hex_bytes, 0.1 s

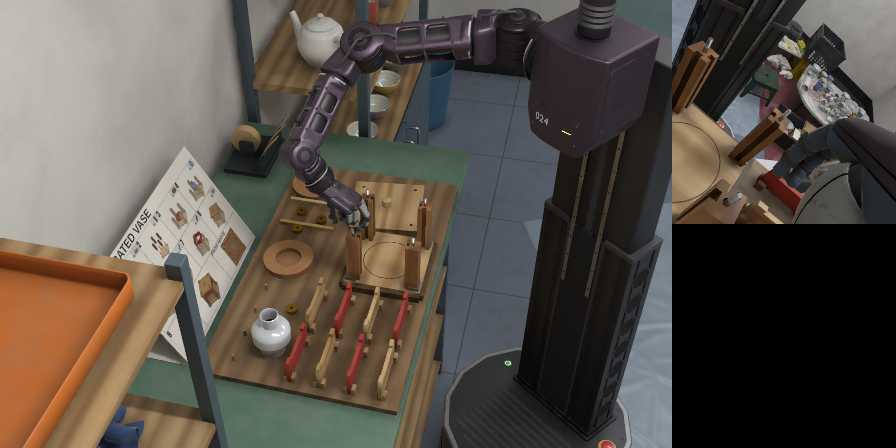R -23 1246 1395, 0 100 0, 96 0 -27, 45, tips 12 11 104, 20 68 105, 5 68 105, -8 33 55, -18 33 50. Base. Camera 1468, -3 67 74, 100 4 0

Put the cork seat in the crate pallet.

8027F6803829801864722800800800800800800800800800800800800800800800800800800
